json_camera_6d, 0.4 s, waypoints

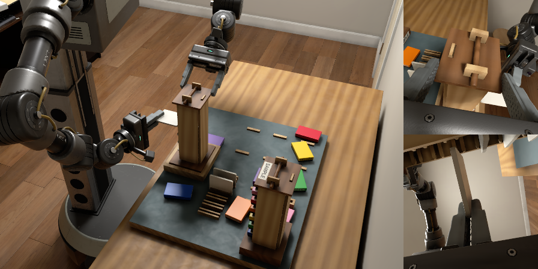R -124 -55 1263, 61 -51 60, 0 76 64, 4. L -9 -130 1195, -34 88 -32, -92 -25 30, 81. Base. Camera 1756, 0 -77 -64
{"right": {"position": [-0.124, -0.055, 1.263], "rotation": [0.791, 0.393, -0.470, 0.003, 0.764, 0.645], "gripper": 0.004}, "left": {"position": [-0.009, -0.130, 1.195], "rotation": [-0.181, -0.397, -0.900, -0.922, -0.251, 0.296], "gripper": 0.081}, "base": [0.000, 0.000, 0.000]}

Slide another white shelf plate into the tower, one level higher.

{"right": {"position": [-0.112, -0.051, 1.259], "rotation": [0.791, 0.393, -0.469, 0.003, 0.764, 0.645], "gripper": 0.000}, "left": {"position": [-0.009, -0.130, 1.195], "rotation": [-0.182, -0.396, -0.900, -0.921, -0.251, 0.297], "gripper": 0.071}, "base": [0.000, 0.000, 0.000]}
